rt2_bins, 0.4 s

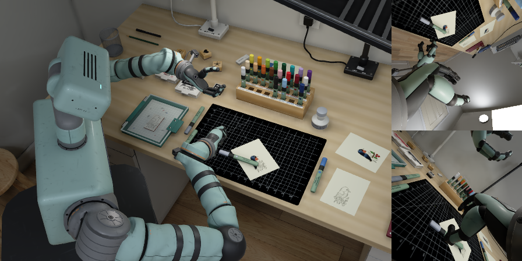R 456 132 82, 31 23 -92, 68 62 39, 25, tips 13 13 91, 13 65 91, 5 36 61. L 491 219 283, 61 -57 55, -5 66 75, 40, tips 13 -13 105, 18 -66 105, 4 -65 105. Camera 239 -739 1195, 11 65 -75, 96 -27 -10

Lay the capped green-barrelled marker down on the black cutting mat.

0 116 116 152 160 95 126 175 128 128 128 128 128 128 128 128 129 128 128 128 128 128 128 127 128 128 128 128 128 128 128 128 128
